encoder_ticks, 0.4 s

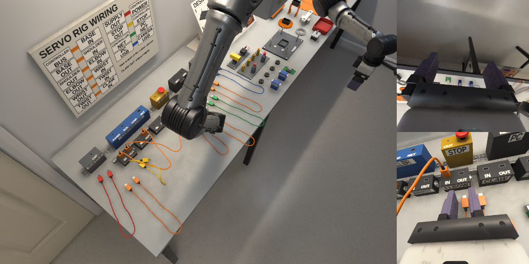R joints 6 51 -97 92 76 -68 45, -109 -316 828, -90 0 -44, 0 100 0, 25. L joints 11 25 -32 104 27 -99 36, 403 198 944, 0 0 -100, 0 -100 0, 94. Torso joints 571. Base. Camera 340 -798 1760, -32 40 -86, 79 62 0
2113,2627,941,3095,2910,1277,2555,25,2168,2329,1680,3237,2353,919,2453,94,571,0,0,2048

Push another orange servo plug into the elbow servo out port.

2106,2595,947,3030,2920,1286,2523,25,2168,2329,1681,3237,2353,919,2453,94,571,0,0,2048
